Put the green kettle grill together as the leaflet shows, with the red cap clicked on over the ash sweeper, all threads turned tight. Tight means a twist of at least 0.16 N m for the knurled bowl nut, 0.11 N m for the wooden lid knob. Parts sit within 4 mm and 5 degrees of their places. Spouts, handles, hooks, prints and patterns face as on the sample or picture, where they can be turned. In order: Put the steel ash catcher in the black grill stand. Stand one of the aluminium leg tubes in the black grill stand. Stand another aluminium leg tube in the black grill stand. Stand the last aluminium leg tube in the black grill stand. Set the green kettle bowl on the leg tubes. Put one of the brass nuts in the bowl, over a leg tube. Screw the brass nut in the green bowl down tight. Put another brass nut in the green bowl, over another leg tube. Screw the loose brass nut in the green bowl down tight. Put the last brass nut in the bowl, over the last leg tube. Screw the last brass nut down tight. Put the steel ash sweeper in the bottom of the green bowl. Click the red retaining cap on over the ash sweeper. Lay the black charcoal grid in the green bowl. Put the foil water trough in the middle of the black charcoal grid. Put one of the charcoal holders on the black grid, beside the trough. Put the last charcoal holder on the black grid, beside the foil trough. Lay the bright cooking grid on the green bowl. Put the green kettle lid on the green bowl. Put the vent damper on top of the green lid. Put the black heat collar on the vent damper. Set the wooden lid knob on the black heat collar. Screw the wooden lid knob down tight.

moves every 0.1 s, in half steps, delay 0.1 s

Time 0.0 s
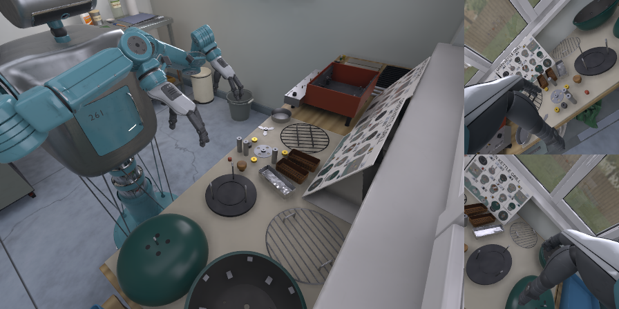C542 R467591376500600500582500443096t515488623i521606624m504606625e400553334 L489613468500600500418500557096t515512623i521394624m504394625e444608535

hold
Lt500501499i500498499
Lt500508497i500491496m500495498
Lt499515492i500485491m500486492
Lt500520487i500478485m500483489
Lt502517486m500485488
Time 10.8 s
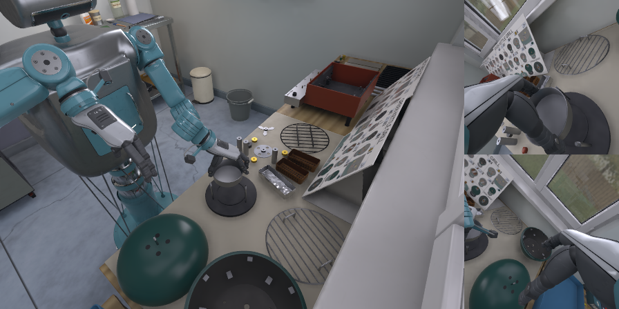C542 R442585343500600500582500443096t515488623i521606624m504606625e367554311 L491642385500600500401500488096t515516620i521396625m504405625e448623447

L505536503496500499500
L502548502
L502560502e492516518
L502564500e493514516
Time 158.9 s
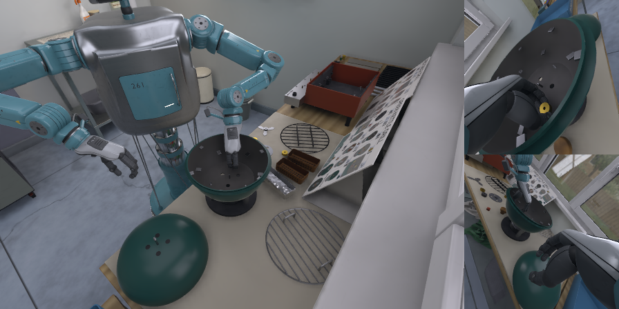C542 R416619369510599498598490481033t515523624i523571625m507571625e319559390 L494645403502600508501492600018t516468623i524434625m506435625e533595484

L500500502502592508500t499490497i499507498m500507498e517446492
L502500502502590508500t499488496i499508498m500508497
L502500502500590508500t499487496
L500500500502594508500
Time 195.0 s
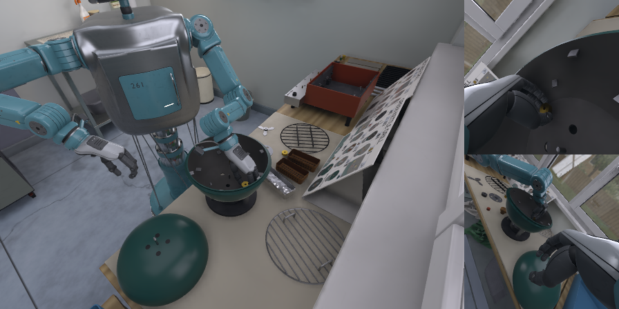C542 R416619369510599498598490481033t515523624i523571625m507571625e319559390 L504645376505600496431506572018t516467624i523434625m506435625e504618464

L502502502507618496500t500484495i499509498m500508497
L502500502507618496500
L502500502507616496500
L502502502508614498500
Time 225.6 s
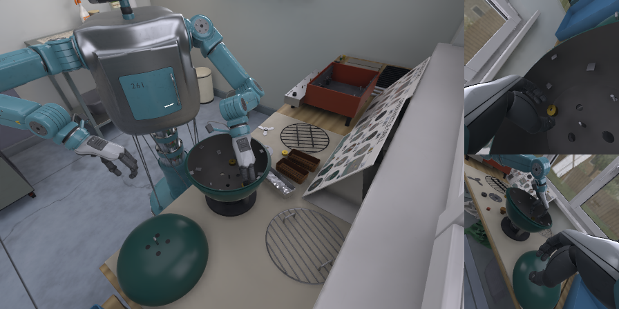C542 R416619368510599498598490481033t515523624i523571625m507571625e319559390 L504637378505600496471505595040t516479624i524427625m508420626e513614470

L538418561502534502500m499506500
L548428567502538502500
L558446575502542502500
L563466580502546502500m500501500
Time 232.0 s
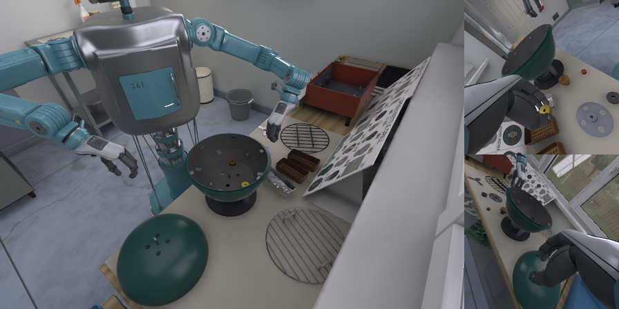C542 R416619369510599498598490481033t515523624i523571625m507571625e319559390 L532635427501600501551499586016t516471624i523440625m506439626e533596515

L440416454498450502500
L435428447500448502500
L427446441500446502500
L422470436500446502500
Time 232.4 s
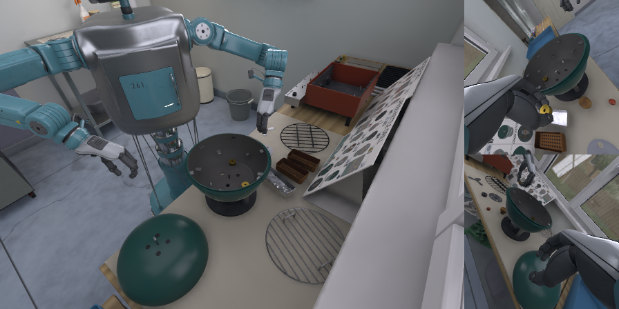C542 R416619369510599498598490481033t515523624i523571625m507571625e319559389 L518619417501600500518499598016t516471624i523440625m506439626e534596504

L419492430498448500500
L418510428498450500500
L418524428498454500500
L419534430498456500500
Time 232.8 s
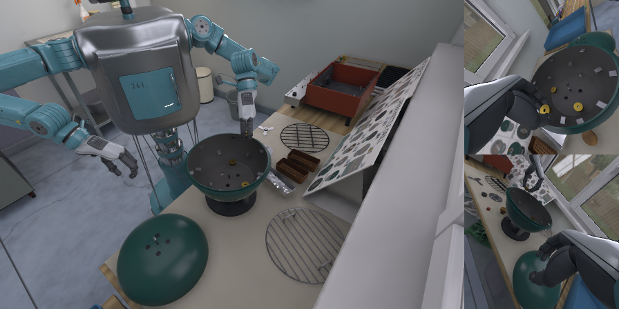C542 R416619369510600498598490481033t515523624i523571625m507571625e319559389 L503618405500600500485500599016t516471624i523440625m506439626e529603486

L421540434498460500500
L428542436500464500500
L433544441500468500500
L441542448498472500500
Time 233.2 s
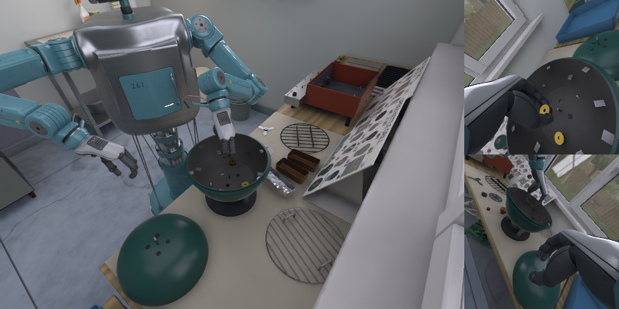C542 R416619369510600498598490481033t515523624i523571625m507571625e319559389 L485627389500600500454500589016t516471624i523440625m506439626e510612463

L449540458498478498500
L464530469500484498500
L477522479500490500500t500480494
L487512489
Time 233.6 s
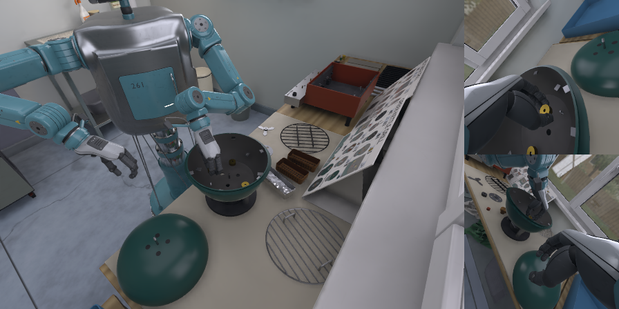C542 R416619369510599498598490481033t515523624i523571625m507571625e319559389 L476634381500600500442500582016t516471624i523440625m506439626e501614457

L495506497
L500502500
hold
hold
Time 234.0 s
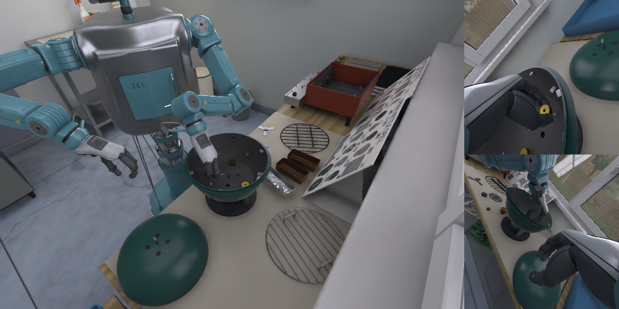C542 R416619369510599498598490481033t515523624i523571625m507571625e319559390 L475635380500600500441500581016t515471624i523440625m506439626e499615456

L500500500500498500500
hold
L500502498
L500508498
L500516498
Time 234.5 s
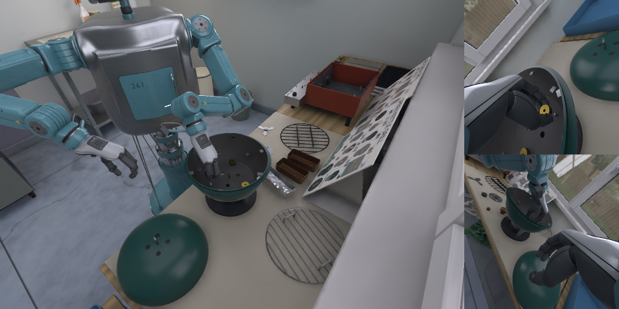C542 R416619369510599498598490481033t515523624i523571625m507571625e319559390 L475636380500600500440500580016t515471624i523440625m506439626e499615456

L500524498
L502528498
L500528498
L500524500
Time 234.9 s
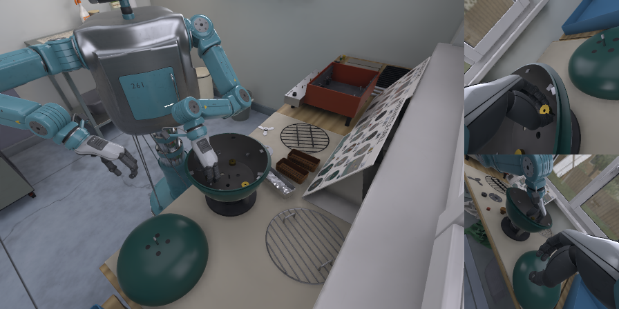C542 R416619369510599498598490481033t515523624i523571625m507571625e319559390 L475640379500600500440500580016t515471624i523440625m506439626e498616457

L500518500
L500512500
L500506500
hold
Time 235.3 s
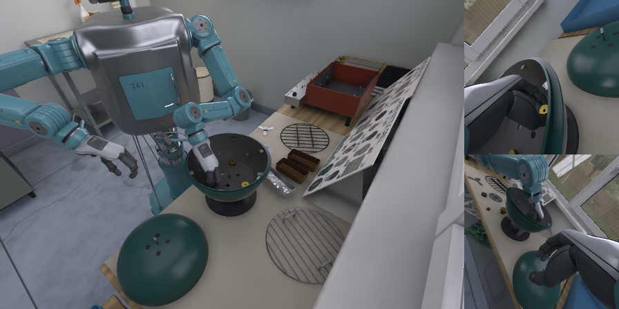C542 R416619369510599498598490481033t515523624i523571625m507571625e319559390 L475644379500600500440500580016t515471624i523440625m506439626e498617458

hold
L498502502500546500500
L497502505500592500500
L497502507500614500500e582468543
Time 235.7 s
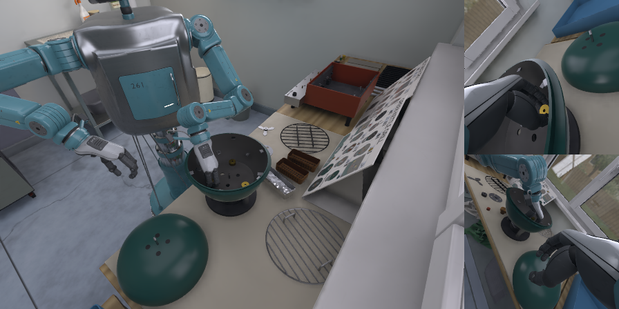C542 R416619369510599498598490481033t515523624i523571625m507571625e319559390 L475644379500600500468500595016t515471624i523440625m506438626e505616462

L499502506500614500500
L501502506502614502500
L501502504502614502500
L503502503500612502500i499509497m499513494
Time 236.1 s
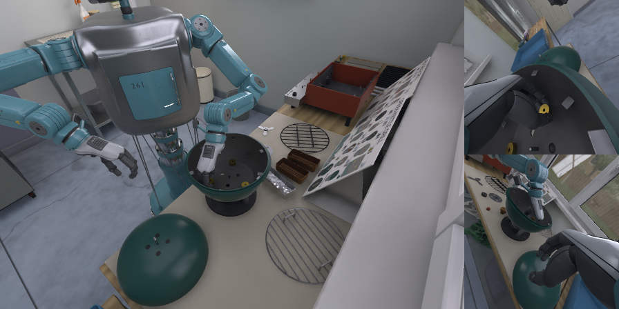C542 R416619368510599498598490481033t515523624i523571625m507571625e319559390 L475644380501600500547499588016t515470624i523439625m506438626e516607465

L503502503500612502500
L502502502500612500500
L500500500500610500500t500485496i499507498m500511496
L500500500500580502500t500494499i499503500m500504499
